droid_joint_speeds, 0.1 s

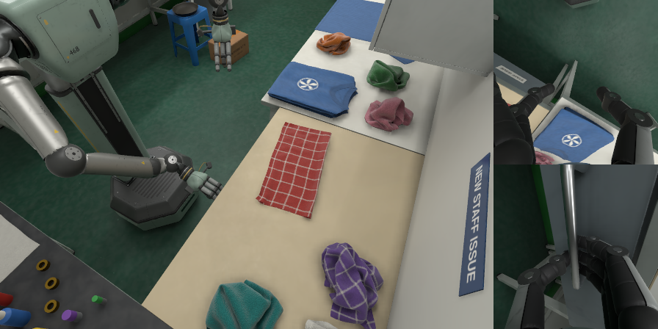R joints 52 22 -116 73 36 -54 85, 660 -104 680, 90 -2 -44, 44 2 90, 0, tips 0 -11 143, 23 4 145, 0 5 145, -23 3 145. L joints 124 70 -122 122 -80 11 80, 435 353 960, 4 -8 -100, -50 86 -8, 60, tips 0 39 145, 23 -103 129, 0 -38 146, -23 -103 129. Torso joints 706. Base. Camera 1028 -470 1592, -32 50 -81, 87 48 -4

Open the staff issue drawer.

[0.00, 0.00, 0.00, 0.00, 0.00, 0.00, 0.00, 1.00, 0.000, 0.000, 0.000, 0.000, -0.012, -0.003, 0.000, 0.000, 0.000, 0.000, 0.000, 0.000, 0.00, 0.00, 0.00, 0.00, 0.00, 0.00, 0.00, 0.52, 0.000, 0.000, 0.000, 0.000, 0.000, 0.000, 0.000, 0.000, 0.000, 0.000, 0.000, 0.000, 0.000, 0.000, 0.000, 0.00]
